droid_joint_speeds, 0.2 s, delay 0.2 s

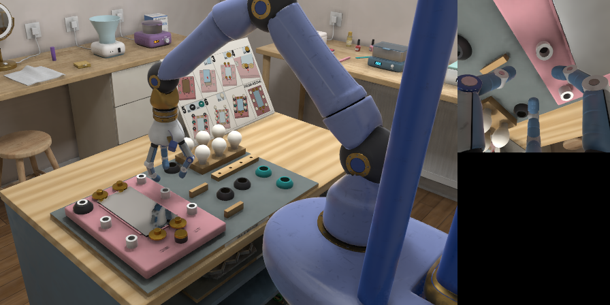R joints -4 39 9 94 -7 49 -14, 529 95 91, 0 0 -100, 86 51 0, 56, tips 0 -36 146, 31 18 147, -31 18 146. Torso joints 572. Base. Camera -315 753 696, 61 -64 -46, -72 -69 1

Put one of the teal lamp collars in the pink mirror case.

[0.44, -0.20, -0.03, 0.37, 0.02, -0.17, -0.45, 0.60, 0.000, 0.000, 0.000, 0.000, 0.000, 0.000, 0.000, 0.000, 0.000, 0.000, 0.000, 0.000, 0.00]
